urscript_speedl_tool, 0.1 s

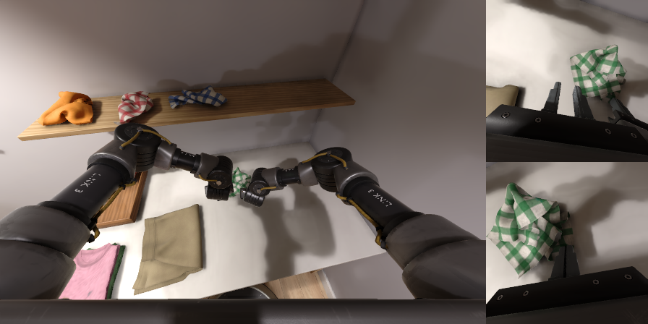R 43 724 444, -1 81 58, 100 1 0, 2. L -108 648 413, -12 84 54, 98 0 22, 24. Base. Head 0 48. Camera 1526, 0 74 67, 100 0 0

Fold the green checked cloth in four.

speedl(in_tool([0.004, 0.059, -0.016, 0.00, 0.00, 0.00]), a=5) # right
rq_move(249) # right
speedl(in_tool([-0.012, 0.034, 0.009, 0.06, 0.04, -0.20]), a=5) # left
rq_move(199) # left
set_base([0.000, 0.000, 0.00])
set_head([0.00, 0.00])
